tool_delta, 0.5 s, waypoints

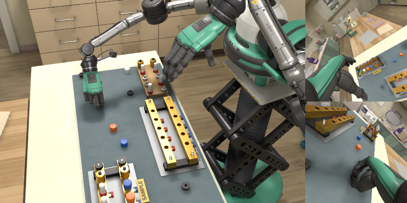R -223 920 1075, 1 100 1, 24 1 -97, 22, tips 15 27 125, 24 64 126, 6 65 125, -10 40 66, -21 39 60. L 87 474 687, 0 100 0, 94 0 34, 96, tips 15 12 123, 21 -106 124, 4 -106 125, -13 -107 122, -28 -104 102. Base. Camera 945, 0 65 76, 100 0 0

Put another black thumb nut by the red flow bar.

R510502480500500500484t501512497i499495498m500497498r500500496l501501496 L500500501500500500500 B500500500
